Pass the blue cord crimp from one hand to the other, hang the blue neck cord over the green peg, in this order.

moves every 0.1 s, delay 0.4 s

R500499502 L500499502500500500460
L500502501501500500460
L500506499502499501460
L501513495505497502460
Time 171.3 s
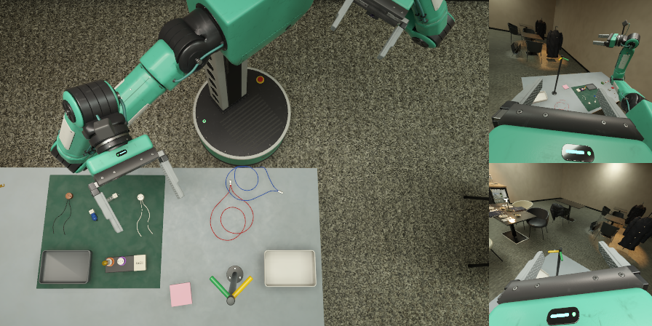C578 R461650261546524415422466448110e390717308 L563664356448519417415492552110e646727410

L501520491508496503460
L500529487511495504478
L500537483514494504500
L501541481515493505500
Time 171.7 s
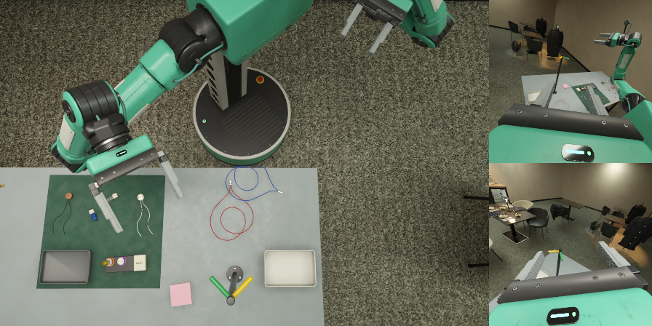C578 R461650261546524415422466448110e390717308 L563667355449521417414489550041e646729410

L501542481516492505500
L500542482517492505500
L499541483517492505500
L500541483517492506500
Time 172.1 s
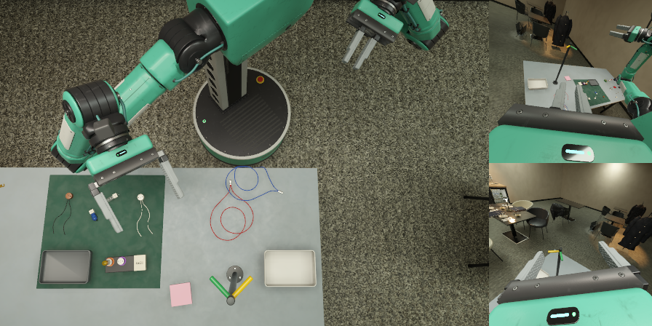C578 R461650261546524415422466448110e390717308 L563681347454534418411475539019e644734411

L500540483517492506500
L500539484517492505500e489513493
L500539485517492505500e488513492
L500539485517492505500
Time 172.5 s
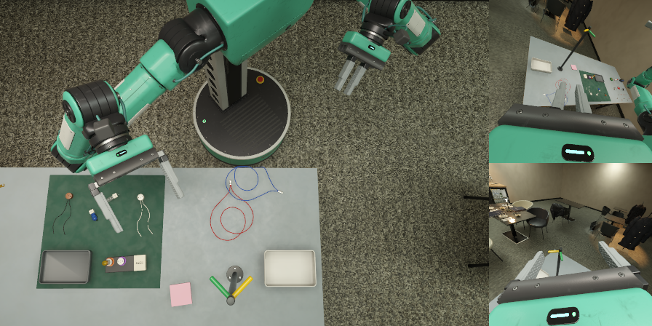C578 R461650261546524415422466448110e390717308 L563699339460550423411460521019e641739410

L500539484517492506500
L499537485517492506500
L499538485517492505500
L499538485517492505500
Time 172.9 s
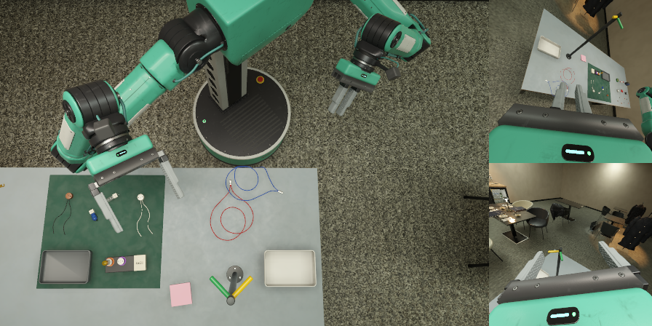C578 R461650261546524415422466448110e390717308 L563716332464565433413451500019e636745407

L499538485517492505500
L498538485516492505500
L497538484516491505500
L497539484517491505500
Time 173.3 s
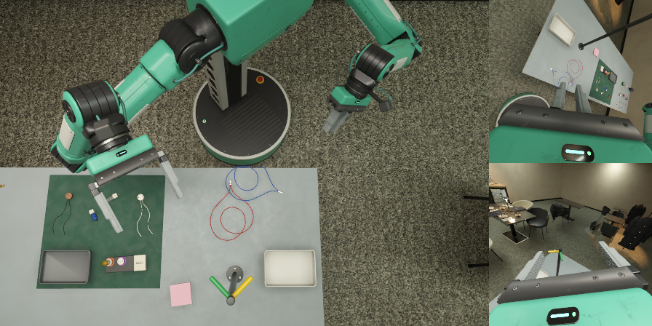C578 R461650261546524415422466448110e390717308 L562732324465577447419447477019e632749404

L497539484517492505500
L496540484516492505500e480511488
L495541483516491504500
L493541483517491504500
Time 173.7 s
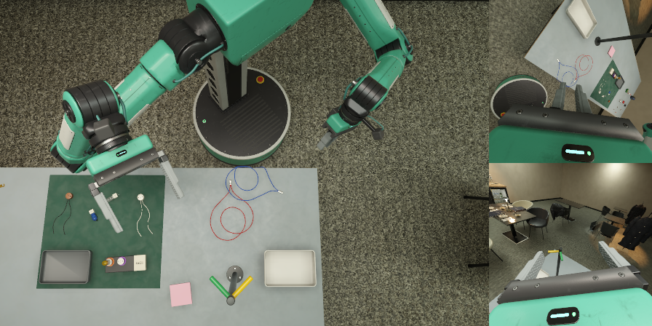C578 R461650261546524415422466448110e390717308 L561748317464585462427449455019e626753400

L492541482517491503500
L490542482516490502500
L487542482516490502500
L484543482516490501500
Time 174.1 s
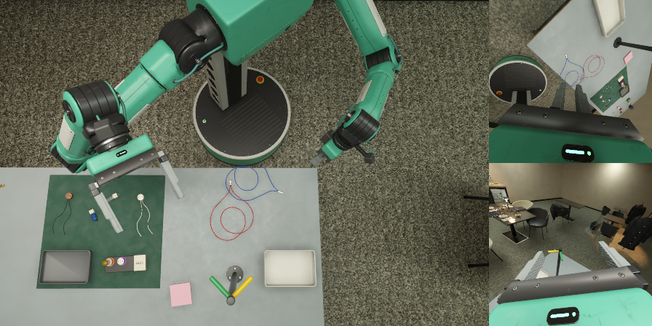C578 R461650261546524415422466448110e390717308 L559766309462590479437458435019e618757395

L481543482515490499500
L479543484514490498500
L477544486514490497500e459498477
L478545489512491497500
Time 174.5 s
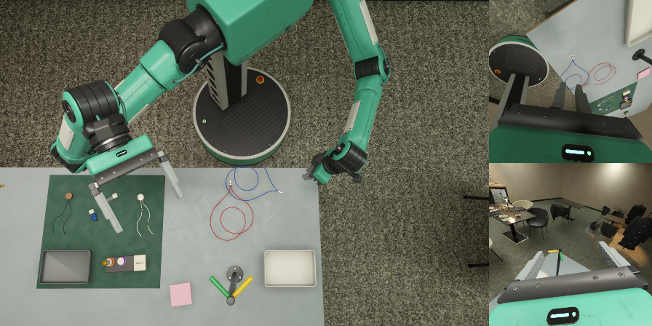C578 R461650261546524415422466448110e390717308 L554784301461592496448475418019e607758387

L479546492509493498500
L483542496505496499500
L487536500502498499500
L492526502501499499500
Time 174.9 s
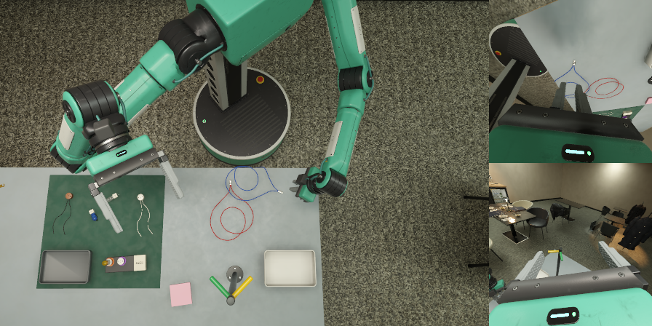C578 R461650261546524415422466448110e390717308 L545803294463592510460494409019e592757378

L495517503
L497508502
hold
hold
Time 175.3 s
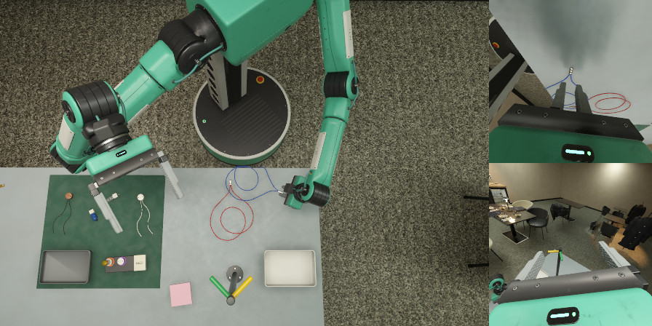C578 R461650261546524415422466448110e390717308 L539819293464592515463500407019e582758375

hold
hold
hold
L501497502
hold
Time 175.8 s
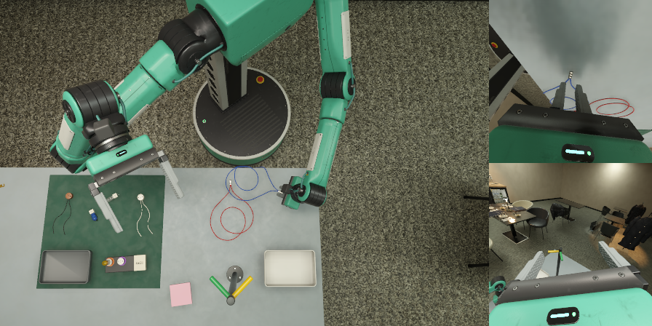C578 R461650261546524415422466448110e390717308 L539821293464592514464500407019e581758375

hold
hold
L500500502
L500502503
L500504503499500499500
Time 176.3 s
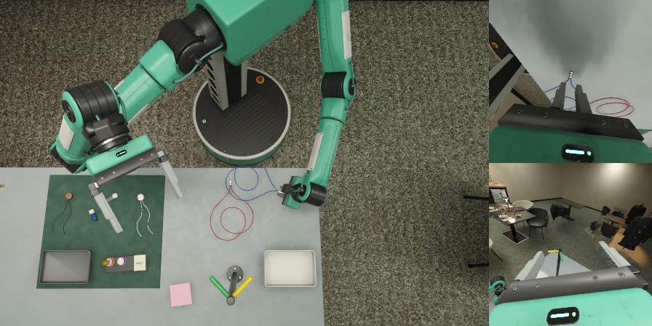C578 R461650261546524415422466448110e390717308 L539821293464592514464500407019e582758375

L501504502
L501504502499501499500
L501504503
L500504503
L501505503500501499500
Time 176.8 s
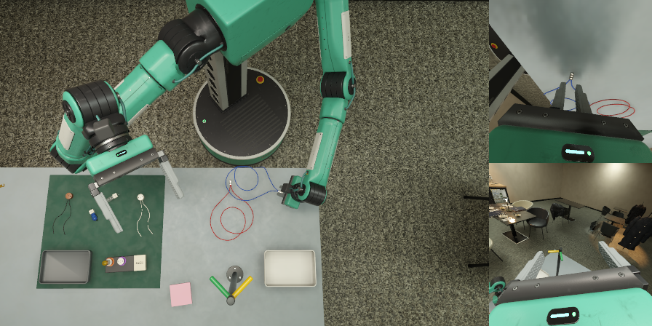C578 R461650261546524415422466448110e390717308 L539822294465593514463500407019e582759376

L501505502
L500504502
L499504503499500500500
L498504503
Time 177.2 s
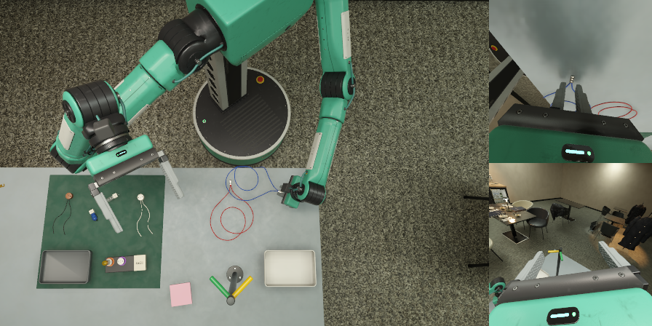C578 R461650261546524415422466448110e390717308 L539825294466593514462500407019e581759376

L497503503
L496502502
L496503502
L496503502
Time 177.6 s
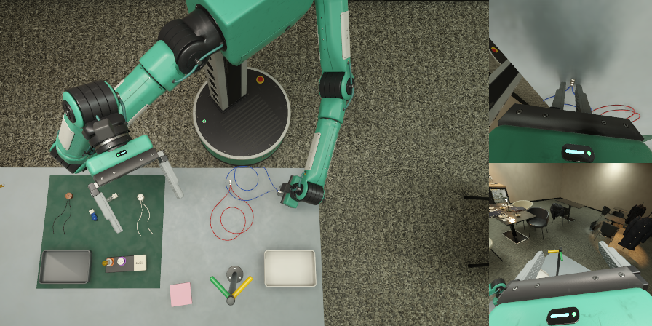C578 R461650261546524415422466448110e390717308 L539827295466593513462499408019e581760376

L496503503
L500499502
hold
L501499501
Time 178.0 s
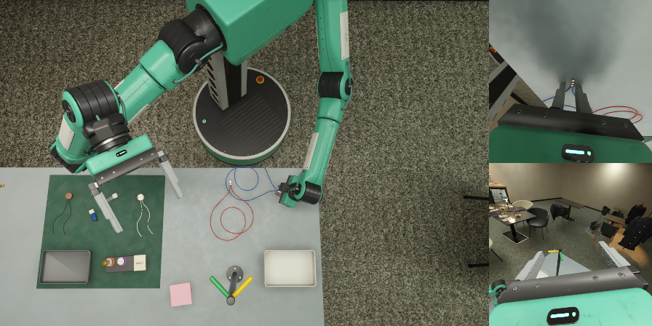C578 R461650261546524415422466448110e390717308 L537828295466593513462499408019e579760376

hold
hold
hold
R501499502500500500460 L501499501500500500480
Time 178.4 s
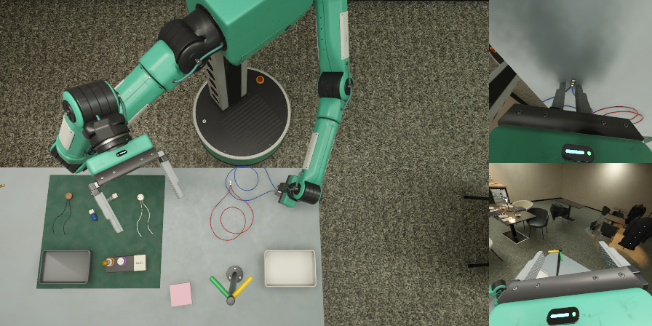C578 R461650261546524415422466448110e390717308 L537828295466593513462500408019e579760376

R501499502500500500460
R500499502500500500460
R500498502500500500460 L500499502
R500498502500500500460
R500499503500500500474
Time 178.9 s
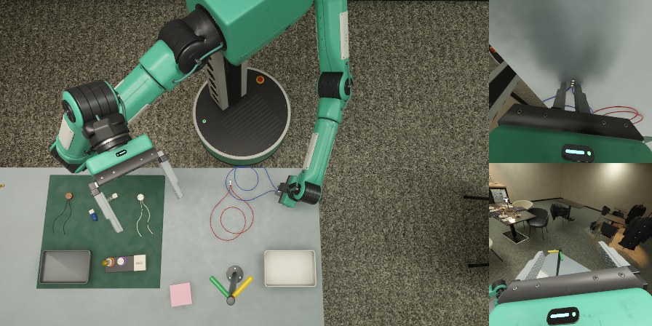C578 R461650261546524415422467448087e390717308 L537828295466593514462500408007e579760376

R500499503
hold
hold
hold
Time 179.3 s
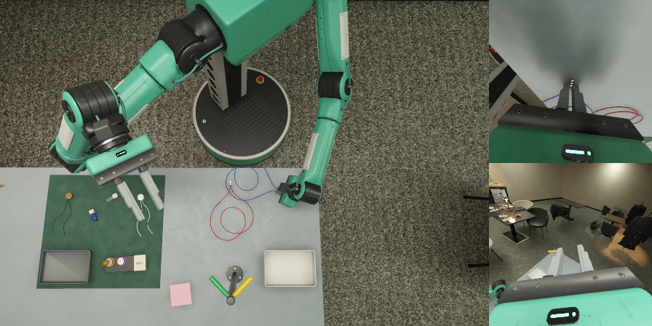C578 R461650261546524415422467448022e390717308 L537828295466593514462500408007e579760376

hold
R501500502 L499497502499501500500
R501501501500499501500 L498495502
R502503501500498501500 L496492503498503500500
R503505501501496501500 L495489504498504500500
R504508501502495502500 L492485505497505500500
R504511500502494502500 L491482506496507500500
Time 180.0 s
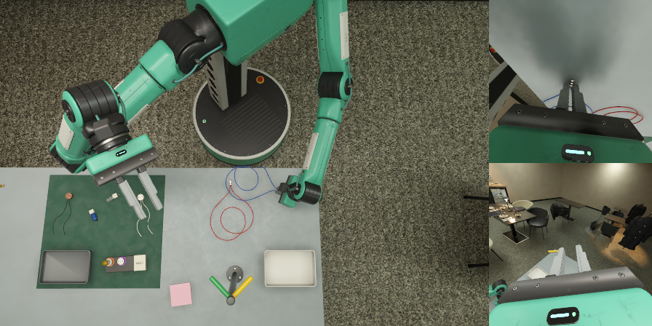C578 R461650261547524415422467448022e390717308 L537828295466593513461499408007e580761377

R505514500502493503500 L489479507495509499500
R506516499503492503500 L488477507494510499500
R507518499504491504500 L485473507494511500500
R507520499504489504500 L484472509493513500500
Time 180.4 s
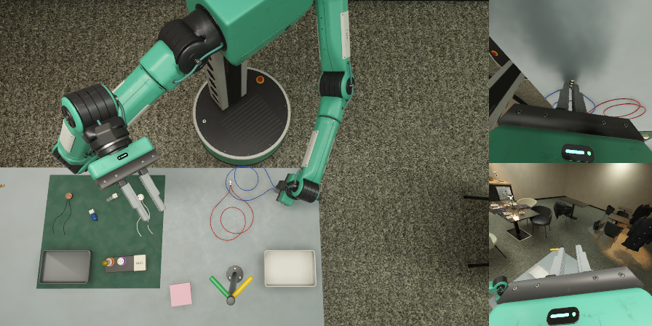C578 R462653260551527418426466443022e391720308 L534823296467594512456496411007e582761378

R508523499504488505500 L483470509492515499500
R508525498504487505500 L481469510491516499500
R509525498505487506500 L480468510491516499500
R509525499505486505500 L482469510492516498500
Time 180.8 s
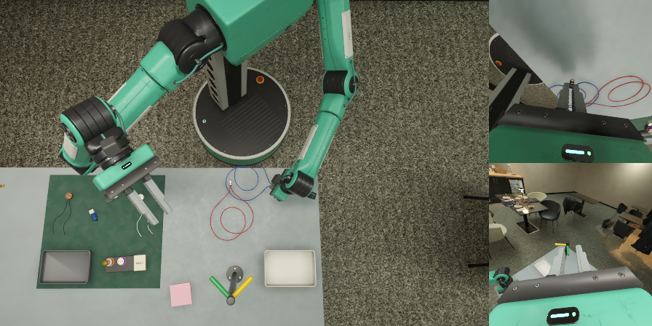C578 R464661259559533426435465433022e393726308 L529814299470595509443489419007e585761379

R509524500505486505500 L482469509492517498500e498492493
R509523500505486505500 L483470509491517498500
R509521501504486505500 L484469508491516498500
R509520502504486504500 L485469508492517498500
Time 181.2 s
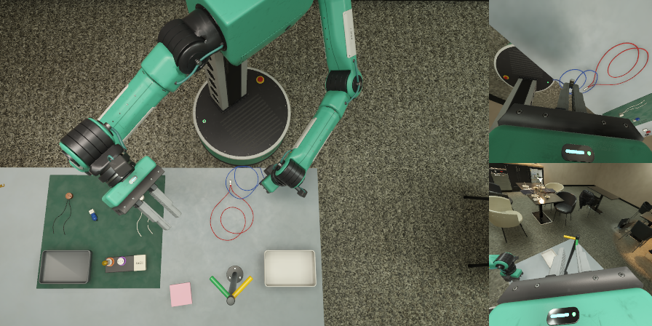C578 R468672257568542440451466420022e395731309 L521801302473596503426481436007e588758377

R510519504504486504500 L486468508492517498500
R510517505504486503500 L487467507492517498500
R510513507504486502500 L489465506492516497500
R511510509504485501500 L491463505492517497500e503474486
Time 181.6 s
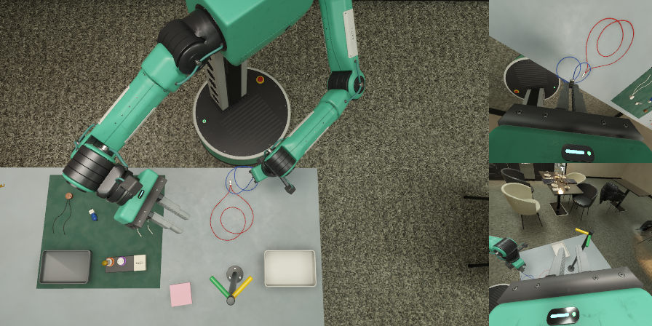C578 R472682257576550458471469410022e395734309 L514789306476597497412477458007e588754374

R512507512504485501500 L492460504491517497500e507465484
R512504513503486500500 L494459504492517497500e507464485
R513500516503486499500 L496457503492517496500e508457484
R513496518503485498500 L498456502492517496500e507456485
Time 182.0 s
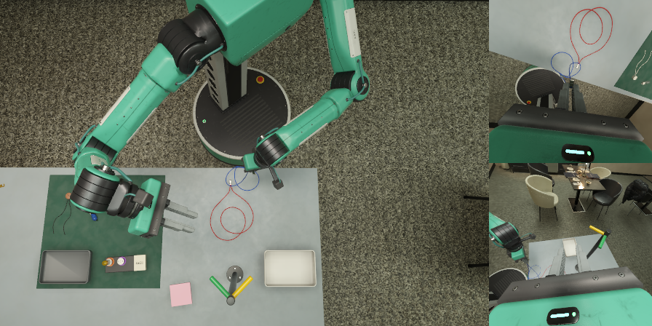C578 R476689258580555477491473404022e396734309 L509775308479597491404478484007e589746369

R514493519503485497500 L500453501492516496500e505459488
R514491521503486496500 L501452500493516496500e507452490
R514488523503486495500 L502451500493517495500e505450491
R514486524502486494500 L503450499492517495500e503456494
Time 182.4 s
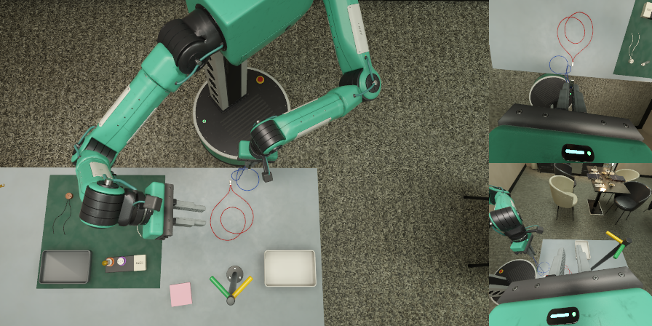C578 R481691263583556497511478403022e396731307 L507758308481597484402483510007e593729363

R516485526502486494500e501490495 L504449498492516495500e504451497
R517484527503486494500e500493496 L506448497493516494500e504449499
R517484528503487493500e503491494 L508448496493516494500
R518485527502488494500e505493493 L507449496493516495500e501460503
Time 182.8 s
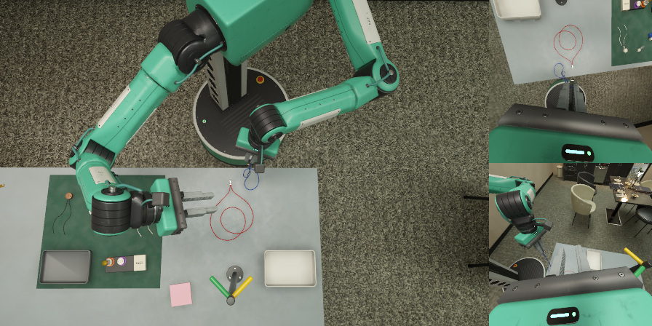C578 R487687271585550517530480407022e397727305 L507739308484596478407492535007e596710360

R518487526502489494500e506494492 L508452495493515495500e502453505
R518488525502490495500 L508454496494513495500
R516490523502492495500 L507459496495512495500
R515491520501493496500 L507463496495511496500
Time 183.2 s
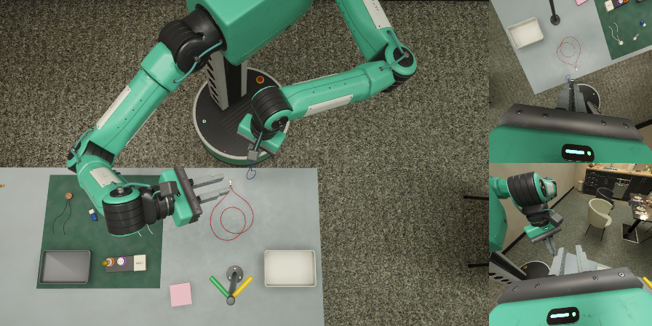C578 R494681282584542534545480413022e398723303 L510718306486595472417504556007e597691360

R513495517501494497500 L506469496496509496500
R512496515501495497500 L506473497496507497500
R510497513501497498500 L505478498497506497500
R509498511501498499500 L504483499498504498500e499486504
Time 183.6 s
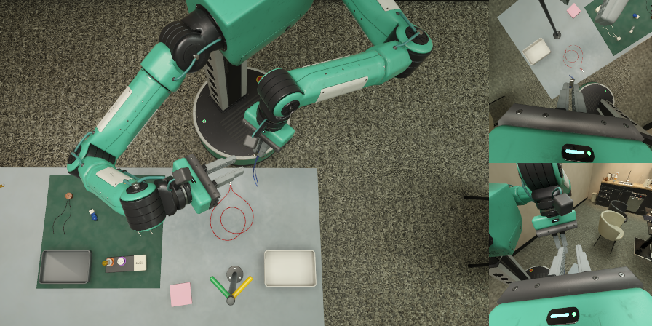C578 R502676291581535547555478420022e401721299 L513700303487594467430515570007e597677363

R507499508 L502488500498503499500e499485504
R505500505 L501492501499502499500e500486505
R502500503 L501496502
hold
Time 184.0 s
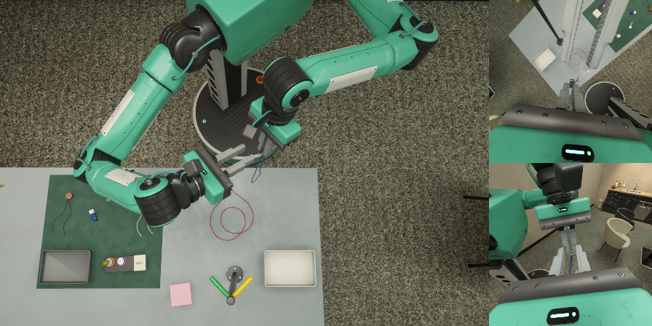C578 R506675296579532552560478423022e404722297 L515690301488593464438521576007e597671364

hold
hold
hold
hold
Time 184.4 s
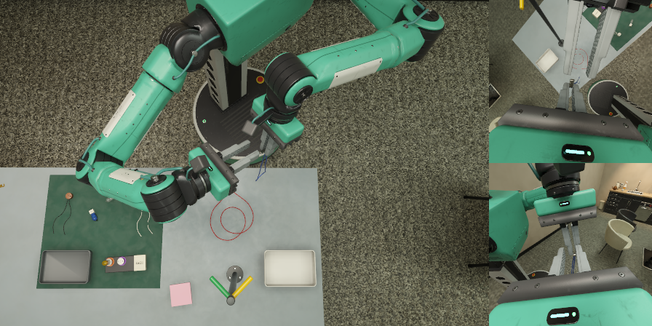C578 R508675297579531553560478423022e405722297 L516687301488592464440522577007e597667366

R500498504
hold
hold
hold
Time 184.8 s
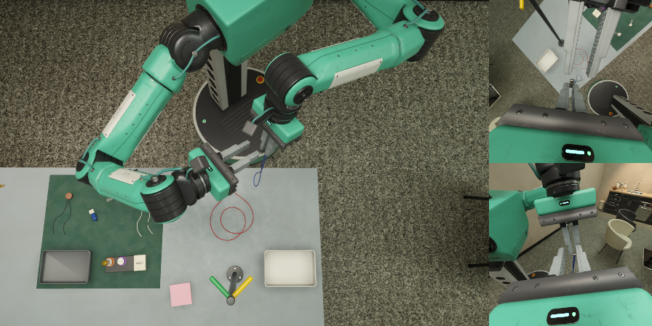C578 R508675297579531553560478423022e405722297 L516687300488592464440522577007e597667366

hold
hold
R501499503
hold
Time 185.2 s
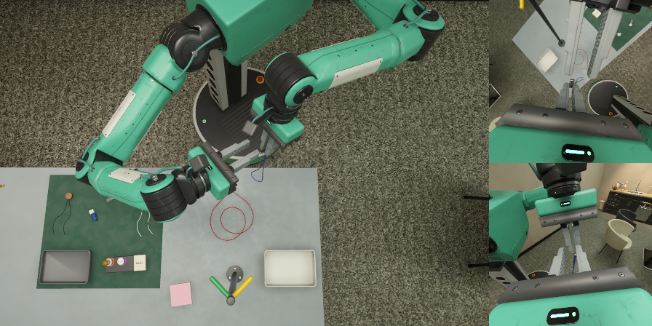C578 R508675298579531553560478423022e404722297 L516687300488592464440522577007e597667366

hold
R500499502
hold
hold
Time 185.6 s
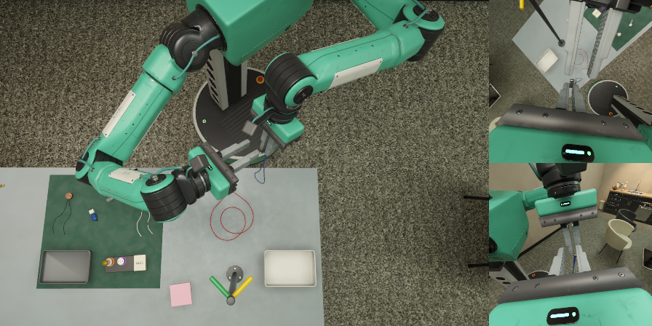C578 R508675298579531553560478423022e405722297 L516687300488592464440522577007e597667366

hold
hold
hold
hold
